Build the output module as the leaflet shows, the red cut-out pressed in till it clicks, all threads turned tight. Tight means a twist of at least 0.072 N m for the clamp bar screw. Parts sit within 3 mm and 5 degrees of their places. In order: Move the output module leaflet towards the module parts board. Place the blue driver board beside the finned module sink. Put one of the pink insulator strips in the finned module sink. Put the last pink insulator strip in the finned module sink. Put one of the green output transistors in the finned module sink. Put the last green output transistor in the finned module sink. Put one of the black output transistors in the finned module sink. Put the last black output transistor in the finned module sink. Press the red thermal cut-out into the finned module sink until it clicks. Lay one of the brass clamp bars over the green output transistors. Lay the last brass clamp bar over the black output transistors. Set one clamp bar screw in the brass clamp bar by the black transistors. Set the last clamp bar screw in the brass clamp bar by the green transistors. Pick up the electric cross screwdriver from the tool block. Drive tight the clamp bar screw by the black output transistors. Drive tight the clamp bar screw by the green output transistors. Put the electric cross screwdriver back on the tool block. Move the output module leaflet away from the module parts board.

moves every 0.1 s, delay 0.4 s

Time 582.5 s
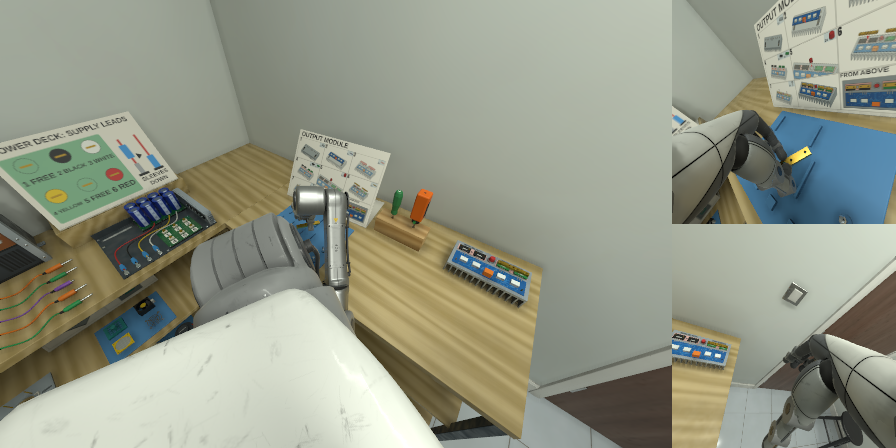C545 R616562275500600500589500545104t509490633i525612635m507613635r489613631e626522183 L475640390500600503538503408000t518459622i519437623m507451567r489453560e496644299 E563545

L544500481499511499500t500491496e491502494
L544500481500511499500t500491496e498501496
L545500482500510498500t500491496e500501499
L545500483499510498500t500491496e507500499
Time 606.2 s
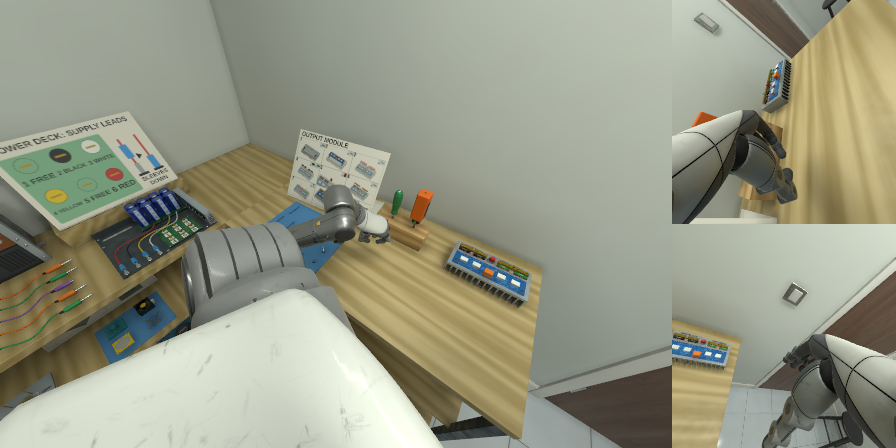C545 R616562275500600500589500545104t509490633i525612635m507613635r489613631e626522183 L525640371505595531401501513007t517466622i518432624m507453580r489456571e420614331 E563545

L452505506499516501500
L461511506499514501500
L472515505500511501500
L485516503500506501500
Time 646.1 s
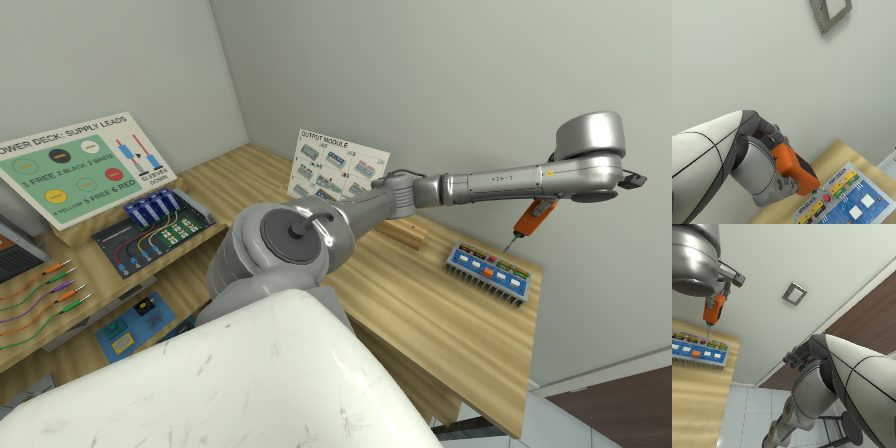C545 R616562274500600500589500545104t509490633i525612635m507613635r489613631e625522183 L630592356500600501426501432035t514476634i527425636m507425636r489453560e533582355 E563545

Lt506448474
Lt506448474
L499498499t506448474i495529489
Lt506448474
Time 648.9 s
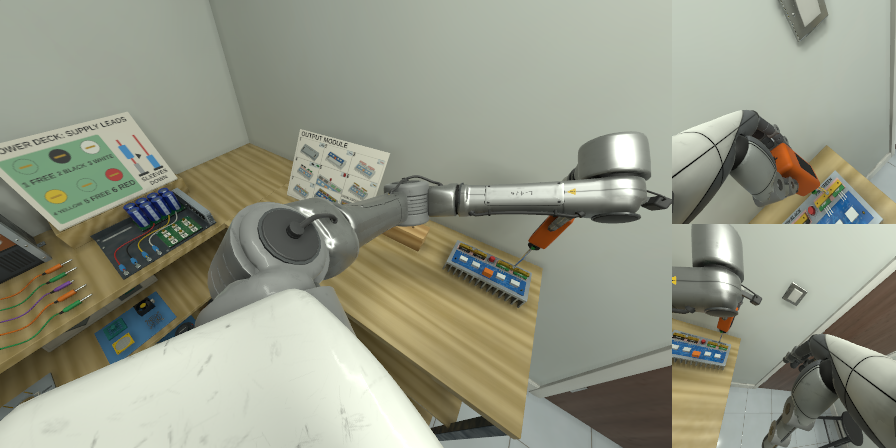C545 R615562274500600500589500545104t509490633i525612635m507613635r489613631e625522183 L638597350501600501425501434035t514476634i526425636m506425636r489453560e538583351 E563545

Lt506448475
Lt506448475
Lt506448475
L499500499t506448475
L499502499t506448475
L498503499t506448475
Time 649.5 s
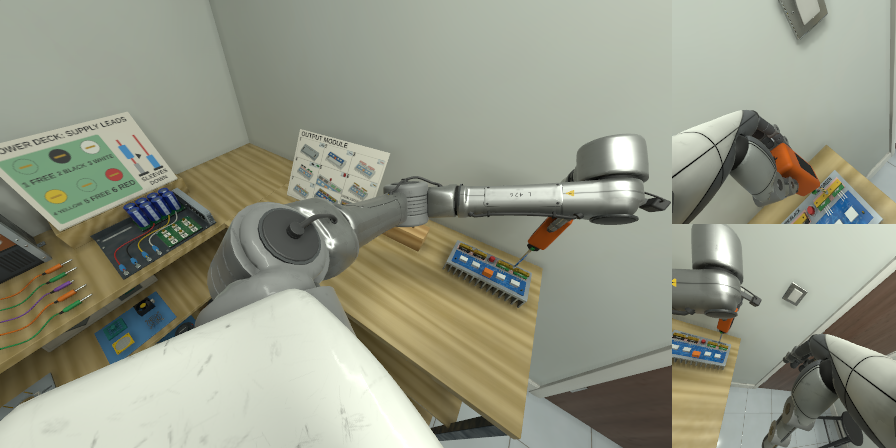C545 R615562274500600500589500545104t509490633i525612635m507613635r489613631e625522183 L638598350501600501425501434035t514476634i526425636m506425636r489453560e538583351 E563545

L498504499t506448475
L499504500t506448475
Lt505448475
Lt505448475
L499505500t505448475
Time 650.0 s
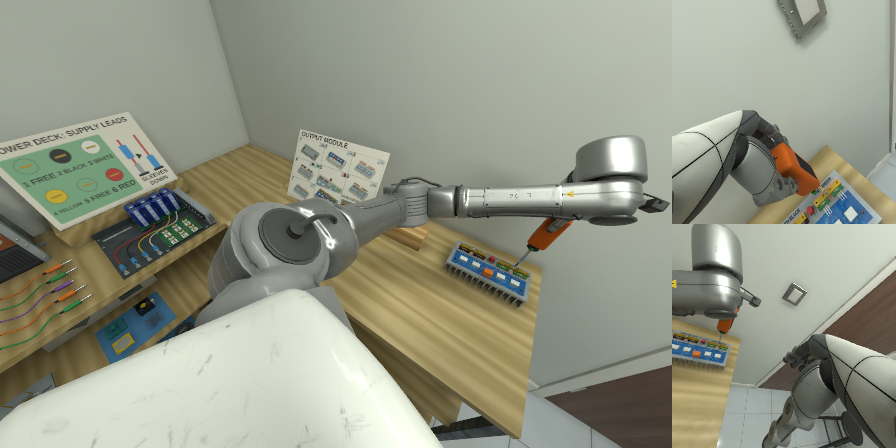C545 R616562274500600500589500545104t509490633i525612635m507613635r489613631e625522183 L638598350501600501425502434035t514476634i526425636m506425636r489453560e538583351 E563545

Lt505448475
Lt505448475
Lt505448475
Lt505448475
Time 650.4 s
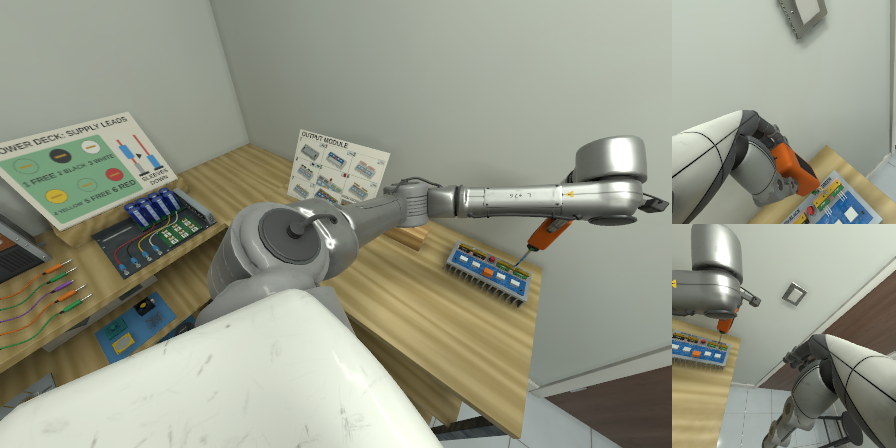C545 R616562275500600500589500545104t509490633i525612635m507613635r489613631e625522183 L638598350501600501425502434035t514476634i526425635m506425636r489453560e538583351 E563545

Lt505448475
Lt505448475
Lt505448475
Lt505448475
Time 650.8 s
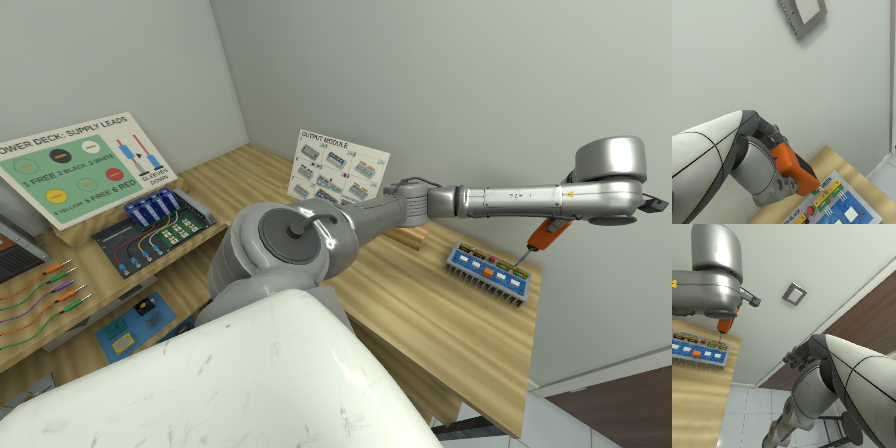C545 R616562275500600500589500545104t509490633i525612635m507613635r489613631e625522183 L638598350501600501425502434035t514476634i526425635m506425636r489453560e538583351 E563545

L499505499t505448475
Lt505448475
Lt505448475
Lt505448475
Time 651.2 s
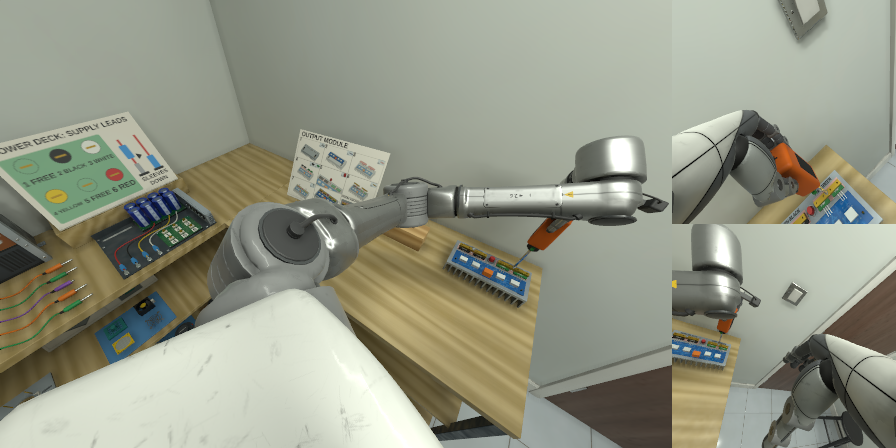C545 R616562275500600500589500545104t509490633i525612635m507613635r489613631e625522183 L638598350501600501425502434035t514476634i526425635m506425636r489453560e538583351 E563545

Lt505448475
Lt505448475
Lt505448475
Lt505448475
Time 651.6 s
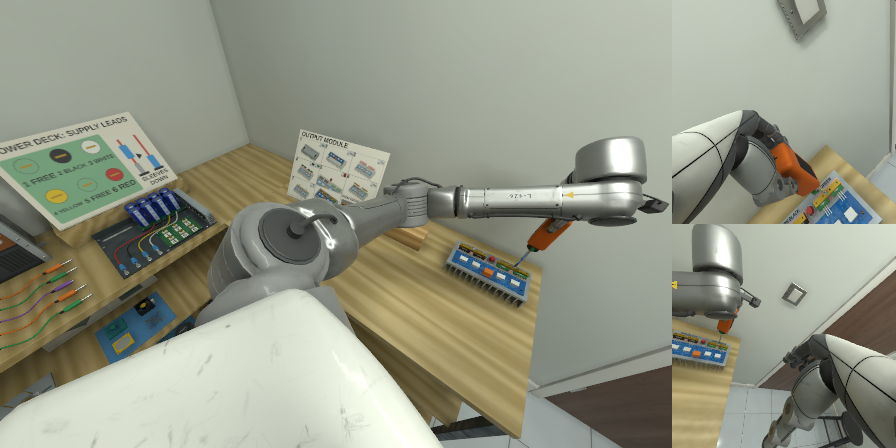C545 R616562275500600500589500545104t509490633i525612635m507613635r489613631e625522183 L638599350501600501425502434035t514476634i526425635m506425636r489453560e538584351 E563545

L498505500t505448475
Lt505448475
Lt505448475
Lt505448475
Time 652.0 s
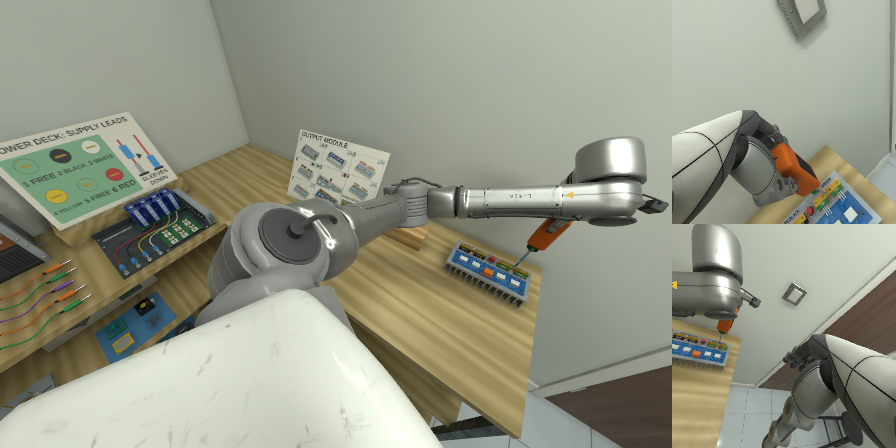C545 R616562275500600500589500545104t509490633i525612635m507613635r489613631e625522183 L638599350501600501425502434035t514476634i526425635m506425636r489453560e538584351 E563545

Lt505448475
Lt504448475
Lt504448475
Lt504448475
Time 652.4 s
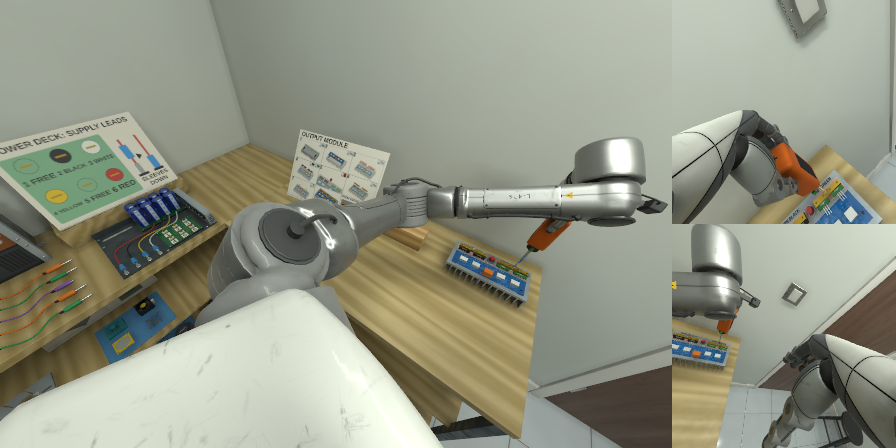C545 R616562275500600500589500545104t509490633i525612635m507613635r489613631e625522183 L638599350501600501425502434035t514476634i526425635m506425636r489453560e538584351 E563545

Lt504448475
Lt504448475
L499505499t504448475
Lt504448475
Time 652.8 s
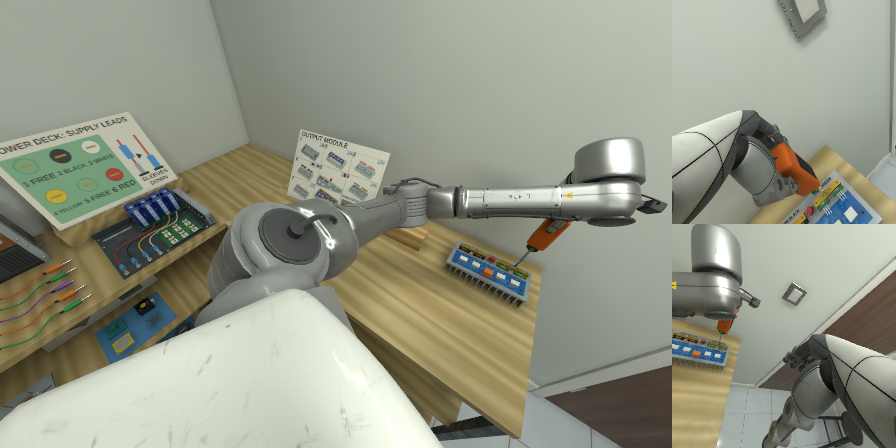C545 R616562275500600500589500545104t509490633i525612635m507613635r489613631e625522183 L638599350501600501425502434035t514476634i526425635m506425636r489453560e538584351 E563545

Lt504448475
Lt504448475
Lt504448475
Lt504448475i496530489
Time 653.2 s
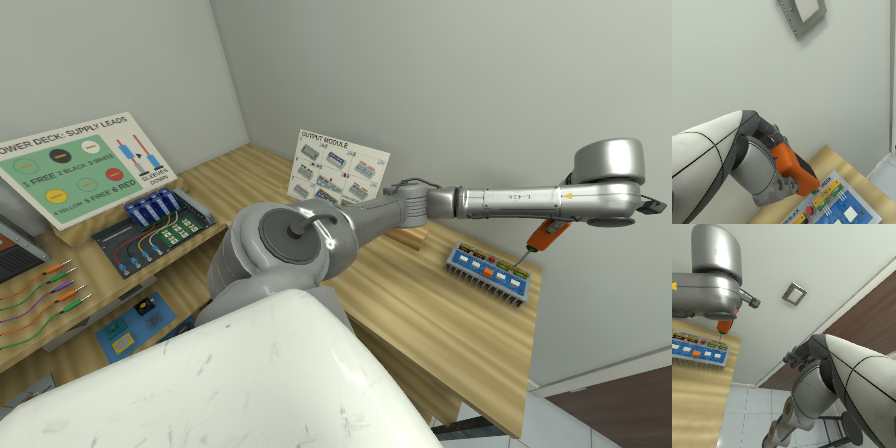C545 R616562275500600500589500545104t509490633i525612635m507613635r489613631e625522183 L638599350501600501425502434035t514476634i526425635m506425636r489453560e538584351 E563545

Lt504448475
Lt504448475
Lt504448475
Lt504448475
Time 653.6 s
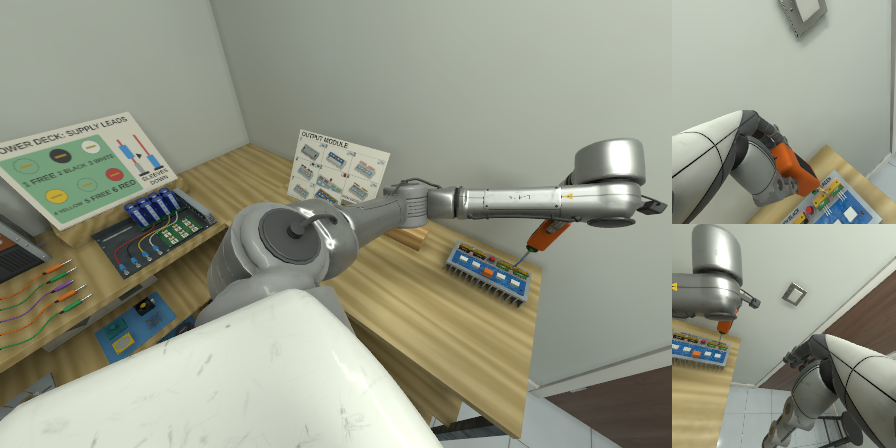C545 R616562275500600500589500545104t509490633i525612635m507613635r489613631e625522183 L638599350501600501425502434035t514476634i526425636m505425636r489453560e538584351 E563545

Lt503448475
Lt503448475m501527487
L499505500t503448475
Lt503448475
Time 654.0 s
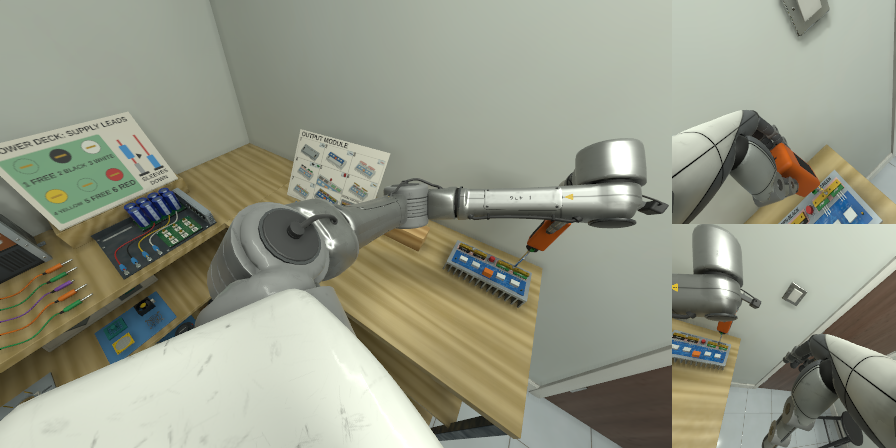C545 R616562275500600500589500545104t509490633i525612635m507613635r489613631e625522183 L638599350501600501426502433035t514476634i524424636m505426636r489453560e538584351 E563545

Lt503448475m499526487
Lt503448475
Lt503448475
Lt503448475
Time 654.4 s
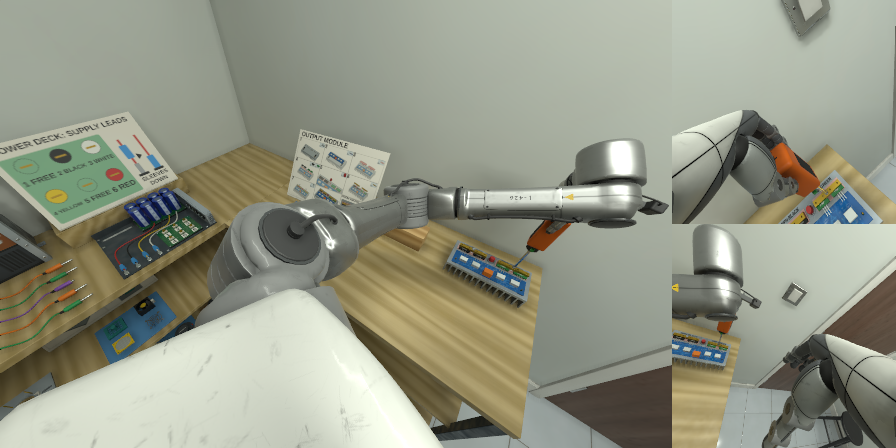C545 R616562275500600500589500545104t509490633i525612635m507613635r489613631e625522183 L638599350501600501426502433035t514476634i524424636m507425635r489453560e538584351 E563545

L499504499500501501500t502448475
L499503499500498501500t502448475
L499501499500497500500t502448475
L498499499t502448475
L498497499t502448475
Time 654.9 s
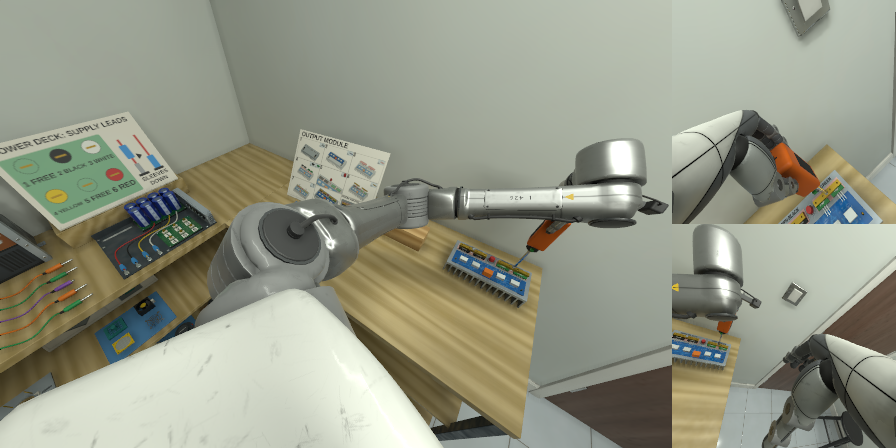C545 R616562275500600500589500545104t509490633i525612635m507613635r489613631e626522183 L638599350501600501426502433035t514476634i524424636m506425635r489453560e538584351 E563545

L498495500t502448475
L498493500t502448475
L498491499t502448475i497529489
L498484499t502448475
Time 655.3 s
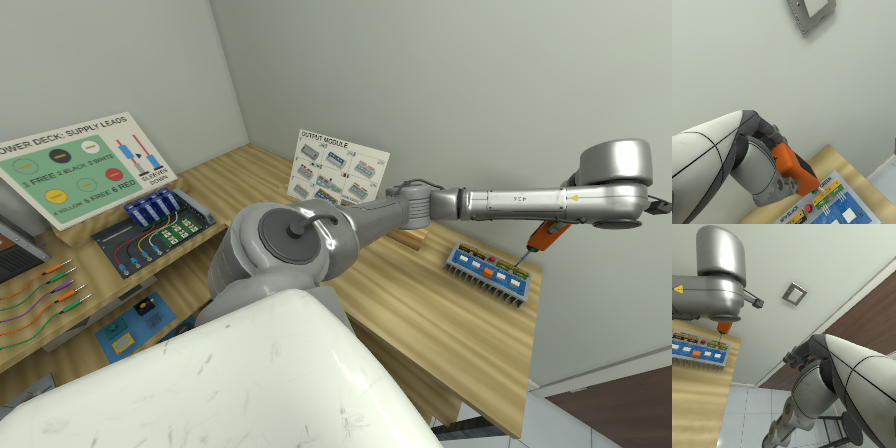C545 R616562274500600500589500545104t509490633i525612635m507613635r489613631e625522183 L638599350501600501429501430035t514476634i525425636m507425635r489453560e539584349 E563545

L497474500t502448475
L487469505500500500500t502448475
L472476514500498500500t502448475
L463486522t502448475
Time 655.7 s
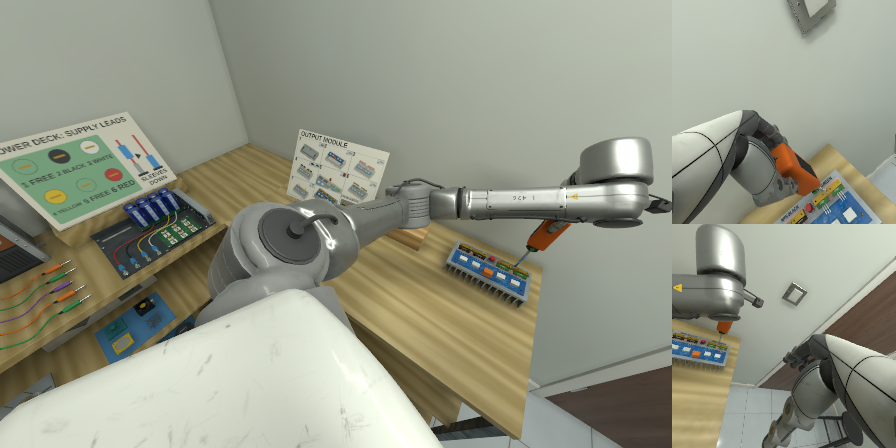C545 R615562274500600500589500545104t509490633i525612635m507613635r489613631e624522182 L637599349500600501429501430035t514476634i526425636m507425636r489453560e538584349 E563545

L458493527500498501500t502448475
L456498528500497501500t502448475e466505521
L455499527500497501500t502448475e463505521
L455499525500497501500t502448475e462505519
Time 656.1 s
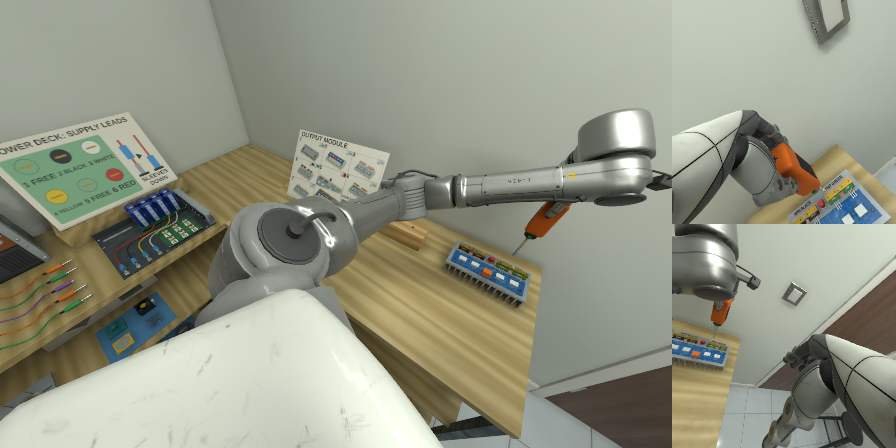C545 R615562274500600500589500545104t509490633i525612635m507613635r489613631e625522183 L630588354502600501430502429035t514476634i526425636m508425636r489453560e536580354 E563545

L455499525500497501500t502448475
L455499526500497501500t502448475
L455499527t502448475e454492519
L455499527500498501500t502448475e450487519
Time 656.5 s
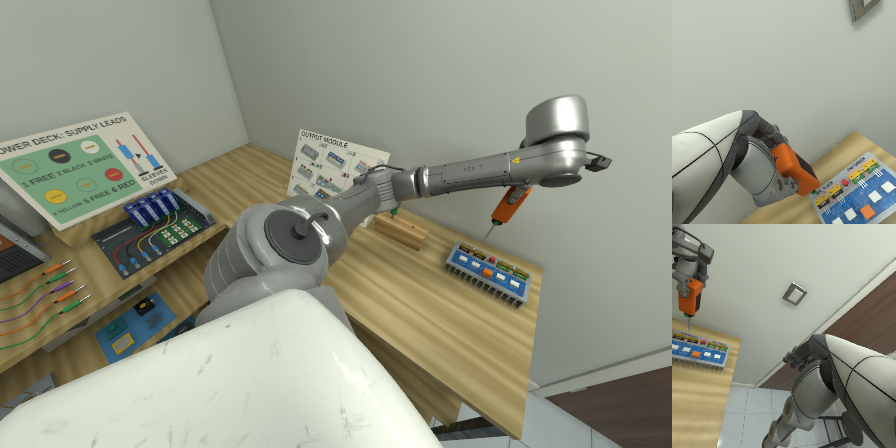C545 R615562274500600500589500545104t509490633i525612635m507613635r489613631e625522182 L612587366501600502432502426035t514476634i526425636m508425636r489453560e521583362 E563545

L455498527500497500500t502448475e454492513
L457500525499497500500t502448475e457497508
L459501523500497501500t502448475
L465504519500498501500t502448475
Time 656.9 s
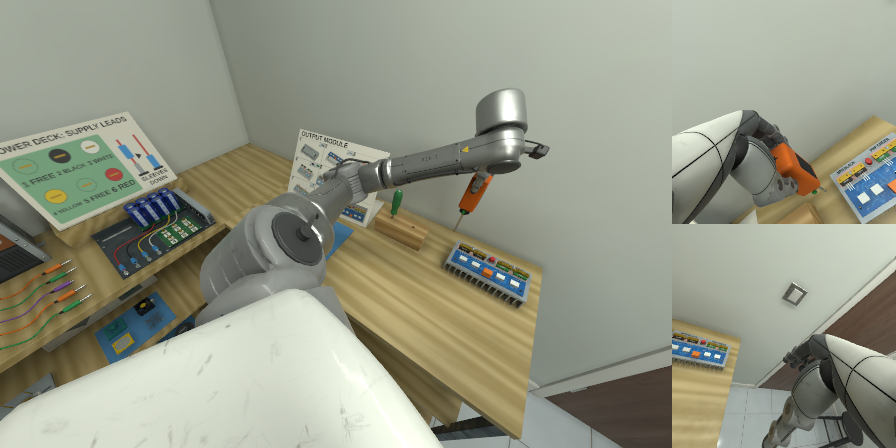C545 R616562274500600500589500545104t509490633i525612635m507613635r489613631e625522183 L593587378501600502435502424035t514476634i526425636m508425636r489453560e503583370 E563545

L472507515500498501500t502448475
L482509509t502448475
L493510503t502448475
L499507499t502448475
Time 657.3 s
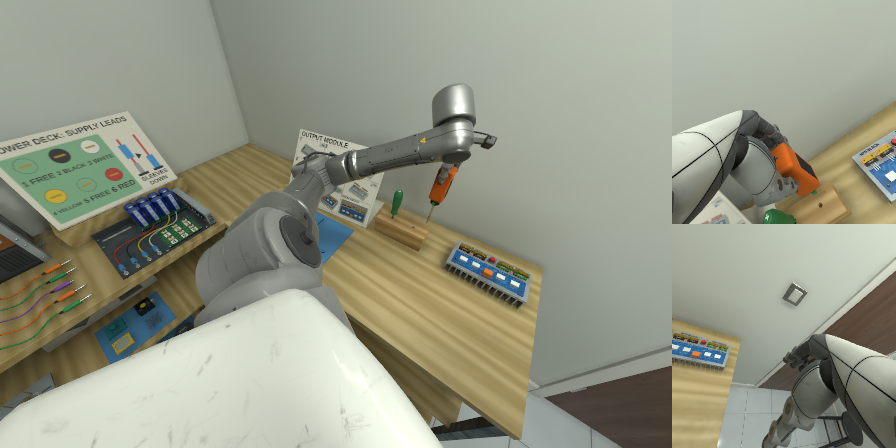C545 R616562274500600500589500545104t509490633i525612635m507613635r489613631e626522182 L575588389501600502438502421035t514476634i526425636m508425636r489453560e482581374 E563545

L500502498t502448475
Lt502448475
Lt502448475
Lt502448475m498527487
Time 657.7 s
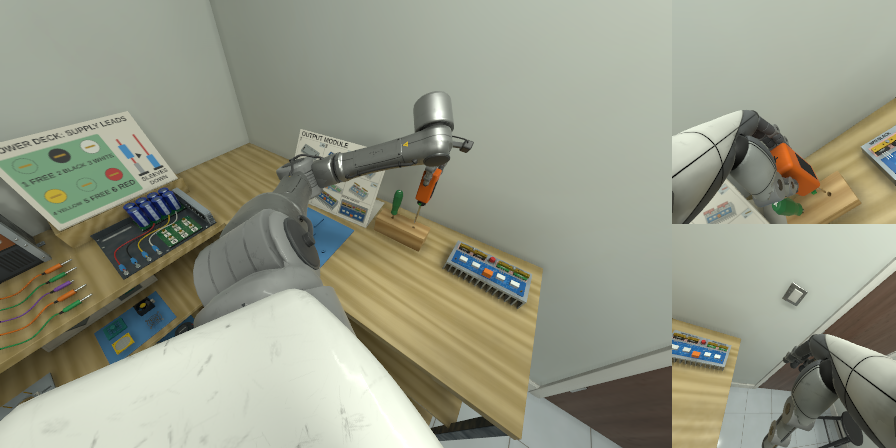C545 R616562274500600500589500545104t509490633i525612635m507613635r489613631e626522182 L569593392500600501439501421035t514476634i526425636m508425636r489453560e473582374 E563545

Lt502448475
Lt502448475
Lt503448475
Lt503448475
Lt503448475
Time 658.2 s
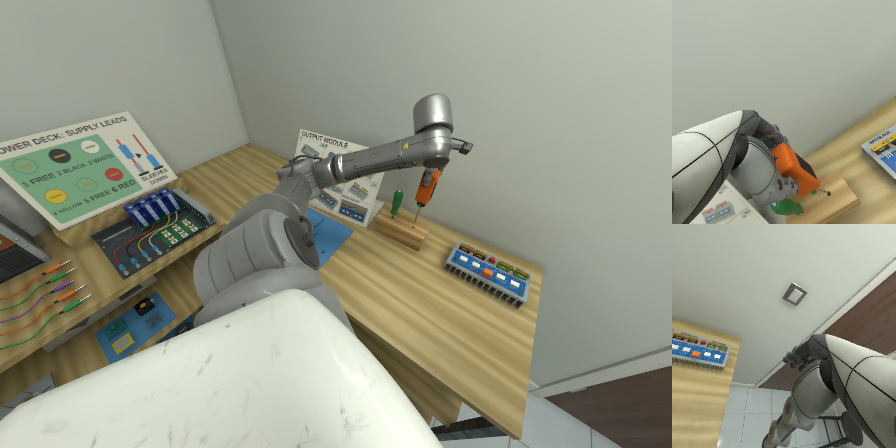C545 R616562274500600500589500545104t509490633i525612635m507613635r489613631e626522182 L569594392500600501439501421035t514476634i526425636m507425636r489453560e473583374 E563545

Lt503448475
Lt503448475
Lt503448475
Lt503448475
Lt503448475
Lt503448475
Lt503448475
Lt503448475
Lt503448475
L499500498t503448475
L499504497t503448475
L499507497t503448475
L499507498t503448475
L499507499t503448475
L499508499t503448475
L499512498500500499500t503448475
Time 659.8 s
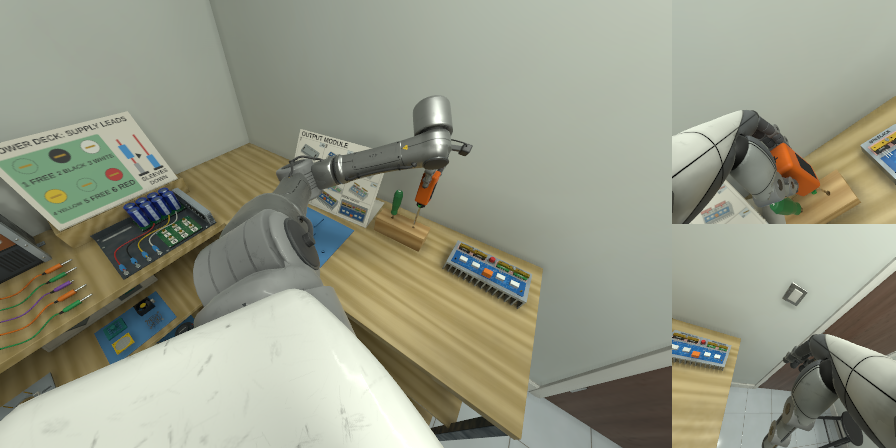C545 R616562274500600500589500545104t509490633i525612635m507613635r489613631e626522182 L569595392500600501439501421035t514476634i526425636m507425636r489453560e473583373 E563545

L499518498t503448475
L499522498t503448475
L500523499500499500500t503448475
L499519498t503448475
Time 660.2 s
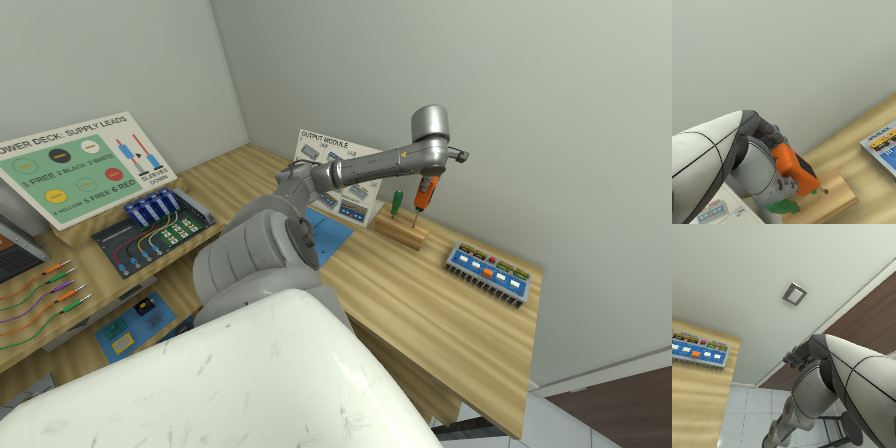C545 R616562274500600500589500545104t509490633i525612635m507613635r489613631e626522182 L569599392500600501439501421035t514476634i526425636m507425636r489453560e471585373 E563545

L500513498t503448475
L499507498t503448475
Lt503448475
Lt503448475
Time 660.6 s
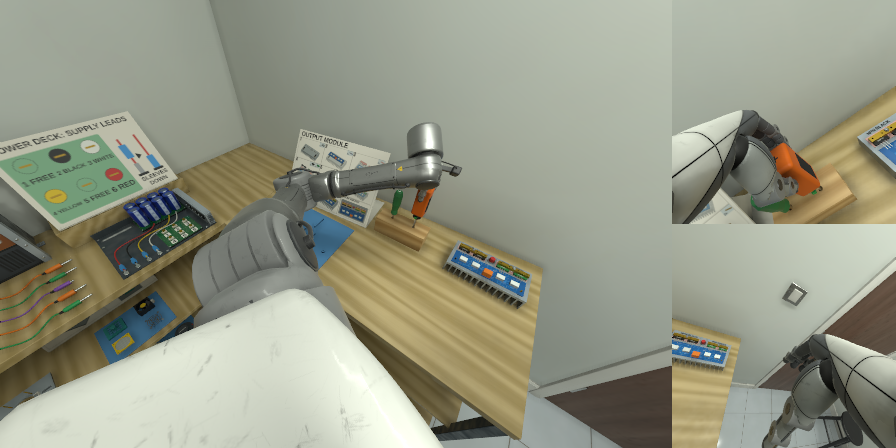C545 R616562274500600500589500545104t509490633i525612635m507613635r489613631e626522182 L569609392501600501440501420035t514476634i526425636m507425636r489453560e469591370 E563545

Lt503448475
L500499499t502451479i496526491m498525489
Lt500477494i498512497m499512496
Lt500501500i501500500m501500500
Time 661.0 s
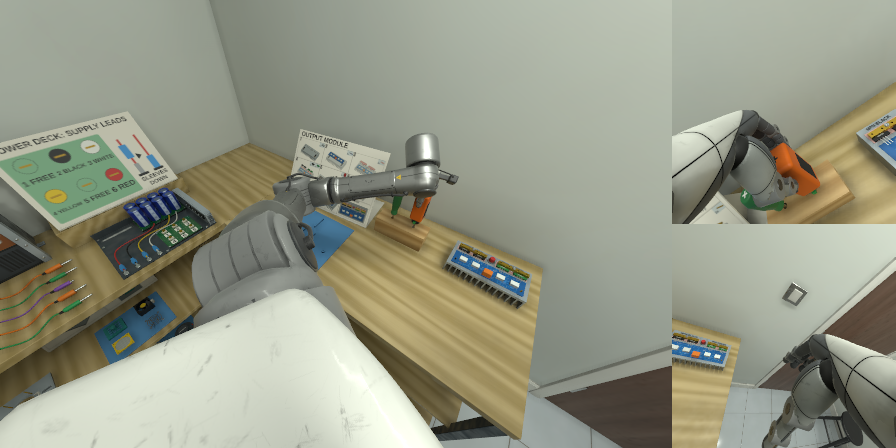C545 R616562274500600500589500545104t509490633i525612635m507613635r489613631e626522182 L569613392501600501440501420035t514476634i526425636m507425636r489453560e469593369 E563545

Li501500500
Li500499500m500499500
Lt500499500i500499500m500499500
Lt500500499i500498500m500498500
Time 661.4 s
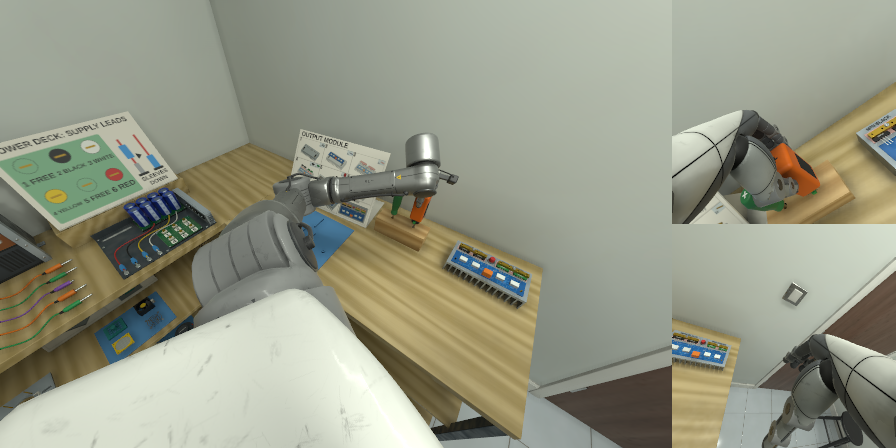C545 R616562274500600500589500545104t509490633i525612635m507613635r489613631e626522183 L569613392501600501440501420037t514477634i526425636m507425636r489453560e469593369 E563545

Lt499504499i500494499m500495499r500501502
Lt499505499i499492499m499492499r500502505
Lt500502501i499495500m499495500r500503507
Lt500499501i500499501m500499501r500502507
Li500502500m500502500r500501505
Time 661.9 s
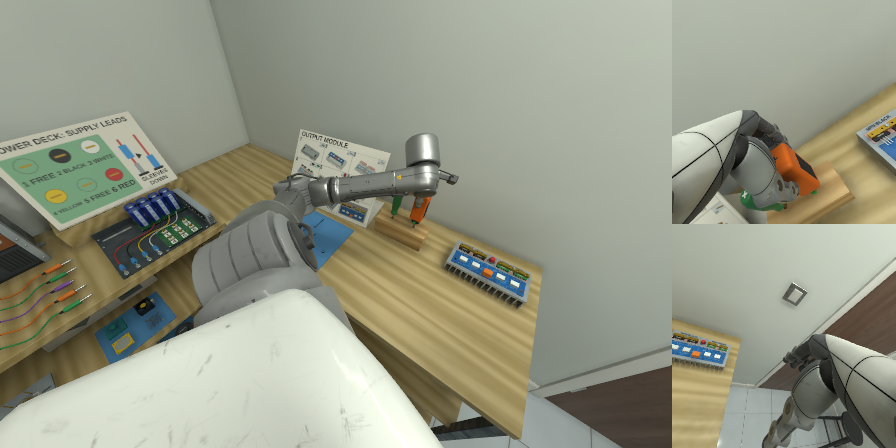C545 R616562274500600500589500545104t509490633i525612635m507613635r489613631e626522183 L569613392501600501440501420042t514480634i527422636m508422636r489453560e469593369 E563545

Lt500498500i500502500r500500503
Lr500500502
hold
Lt500499500
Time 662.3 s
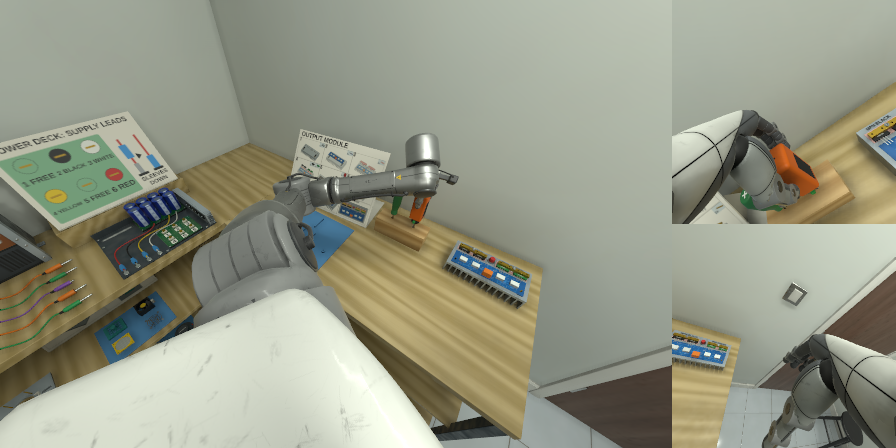C545 R616562274500600500589500545104t509490633i525612635m507613635r489613631e626522183 L569613392501600501440501420050t513483634i526416636m507417636r489457568e469593369 E563545

hold
L499493499
L499485499
L499477498
L499471498
L499462500
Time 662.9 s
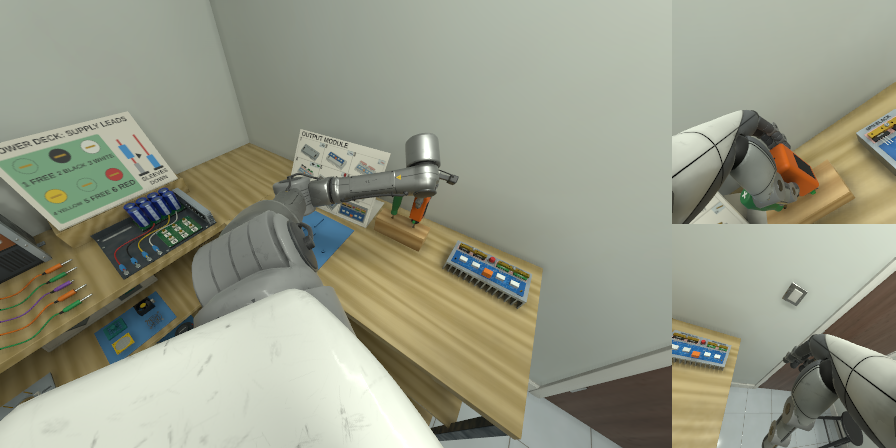C545 R616562274500600500589500545104t509490633i525612635m507613635r489613631e626522183 L569613392501600501440501420047t513481634i526418635m507418635r489457571e469593369 E563545

L497454502e508474511
L489453510499499500500e501473510
L478459520498499501500
L469471530498499501500
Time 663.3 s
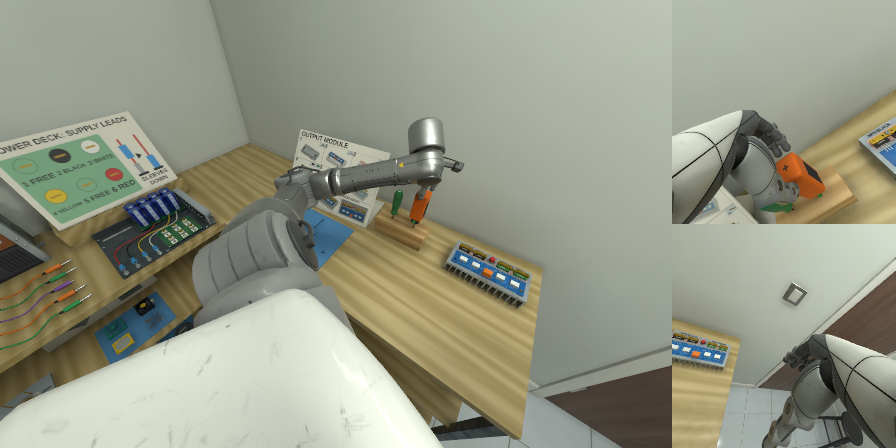C545 R616562274500600500589500545104t509490633i525612635m507613635r489613631e626522183 L569603392501600501440501420047t513481634i526418635m507418635r489457571e470589371 E563545

L464483535499499501500
L463492537499499502500
L463496538499499502500
L462498538499498501500
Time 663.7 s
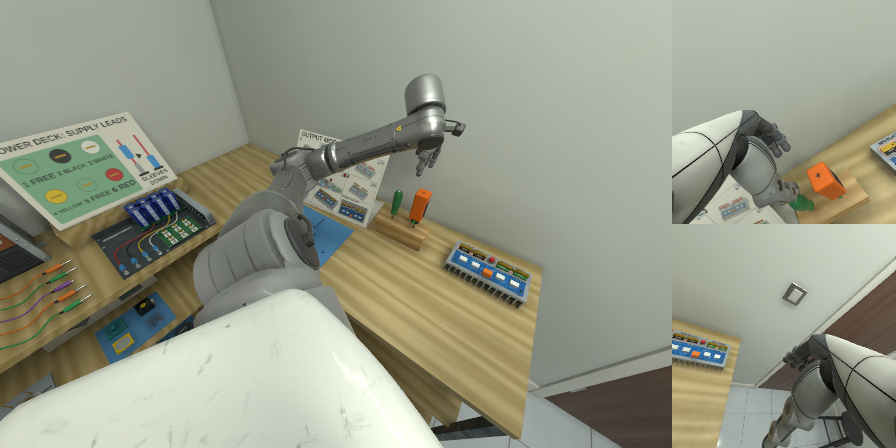C545 R616562274500600500589500545104t509490633i525612635m507613635r489613631e625522183 L562585399500600499441499420047t513481634i526418635m507418635r489457571e469578375 E563545

L462498538499498501500
L462498538499499501500
L462499538499499502500
L461499537499498502500
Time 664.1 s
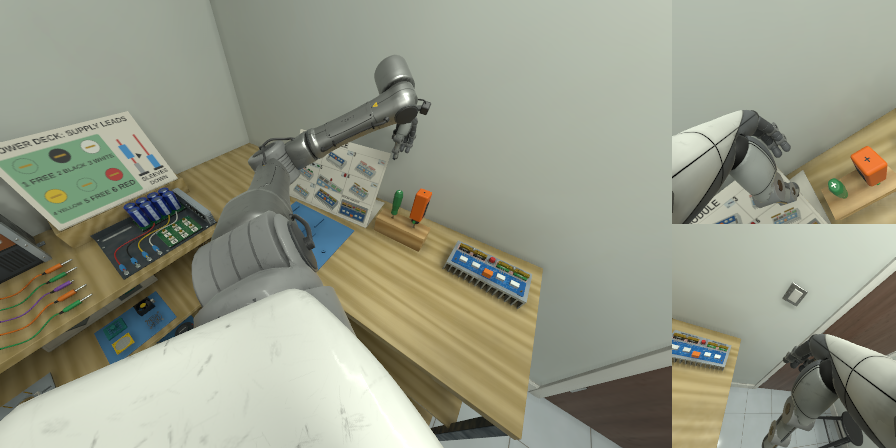C545 R616562274500600500589500545104t509490633i525612635m507613635r489613631e626522182 L547582416498600497442496419047t513481634i526418635m507418635r489457571e458573375 E563545

L462498537
L462499538500499502500
L463500538499499502500
L464501538499498502500
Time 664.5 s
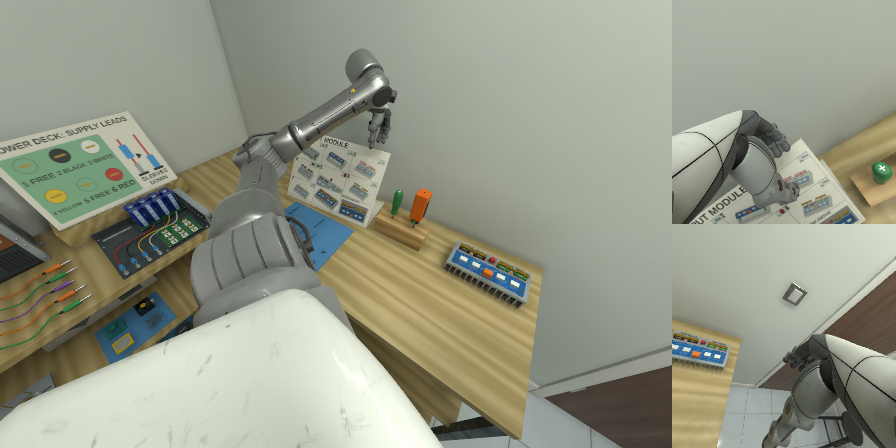C545 R616562274500600500589500545104t509490633i525612635m507613635r489613631e626522182 L530582433497600493443493418047t513481634i526418635m507418635r489457571e450570373 E563545

L466503537
L472508532500499501500
L481512526
L491513517
